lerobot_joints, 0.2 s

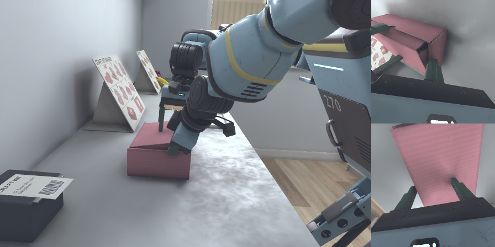R joints 129 10 -105 80 98 -78 -21, 558 -16 98, 6 0 -100, 100 -2 6, 87. L joints 149 33 -142 108 -85 12 61, 564 117 85, 36 -52 -78, 22 86 -47, 0. Torso joints 364. Base. Camera 536 794 343, 0 -96 -27, -100 -2 6
{"right_j1.pos": 129.0, "right_j2.pos": 10.3, "right_j3.pos": -104.6, "right_j4.pos": 79.7, "right_j5.pos": 97.8, "right_j6.pos": -77.8, "right_j7.pos": -21.3, "right_grip.pos": 79, "left_j1.pos": 148.7, "left_j2.pos": 32.8, "left_j3.pos": -141.8, "left_j4.pos": 108.2, "left_j5.pos": -84.7, "left_j6.pos": 12.3, "left_j7.pos": 61.0, "left_grip.pos": 0, "t1.pos": 364.3, "forward.pos": 0.0, "left.pos": 0.0, "turn_left.pos": 0.0}

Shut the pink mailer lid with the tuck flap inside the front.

{"right_j1.pos": 125.6, "right_j2.pos": 7.7, "right_j3.pos": -103.3, "right_j4.pos": 70.0, "right_j5.pos": 104.7, "right_j6.pos": -83.2, "right_j7.pos": -29.0, "right_grip.pos": 79, "left_j1.pos": 148.1, "left_j2.pos": 32.3, "left_j3.pos": -142.1, "left_j4.pos": 107.8, "left_j5.pos": -84.8, "left_j6.pos": 12.5, "left_j7.pos": 61.1, "left_grip.pos": 0, "t1.pos": 364.9, "forward.pos": -0.2, "left.pos": -0.1, "turn_left.pos": 0.0}
